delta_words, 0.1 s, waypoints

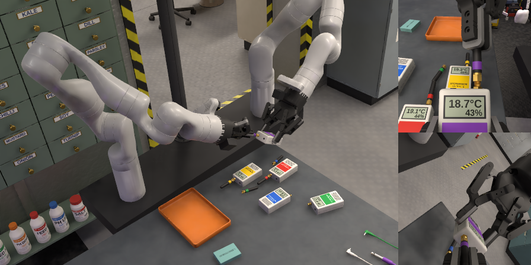R 52 826 1080, 63 57 53, 74 -65 -18, 8. L 133 873 1133, -61 59 -53, -65 0 76, 44. Camera 971, -6 60 80, 100 10 0

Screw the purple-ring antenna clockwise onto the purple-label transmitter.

R right 0 tipaway 14 cw 13 tipleft 12 close 8 L up 1 away 1 tipaway 0 close 10
